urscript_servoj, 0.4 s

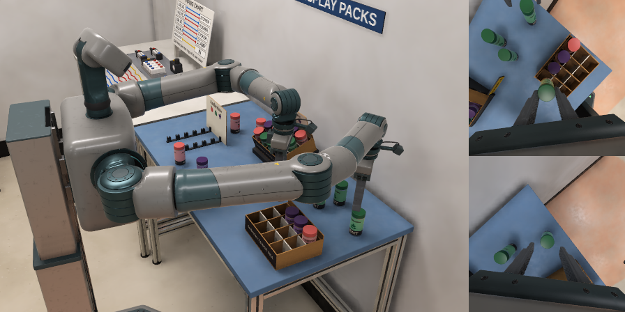R joints 93 19 -95 57 -85 88 -104, 777 -167 131, -1 1 -100, -63 -78 0, 66. L joints 93 11 -84 95 -85 97 -131, 562 -44 186, -2 0 -100, -58 -81 1, 41. Torso joints 682. Base. Camera 24 -1156 1025, 28 80 -53, 94 -33 0
servoj([1.6302, 0.3323, -1.6556, 0.9923, -1.4808, 1.5433, -1.8067]) # right
rq_move(123) # right
servoj([1.6318, 0.1836, -1.4626, 1.6565, -1.4890, 1.6877, -2.2797]) # left
rq_move(173) # left
set_torso([0.682])
set_base([0.000, 0.000, 0.0000])

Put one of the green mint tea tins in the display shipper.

servoj([1.6314, 0.3318, -1.6579, 0.9925, -1.4878, 1.5371, -1.8053]) # right
servoj([1.6318, 0.1639, -1.4678, 1.5996, -1.5055, 1.6856, -2.3120]) # left
rq_move(193) # left
set_base([0.000, 0.000, -0.0002])
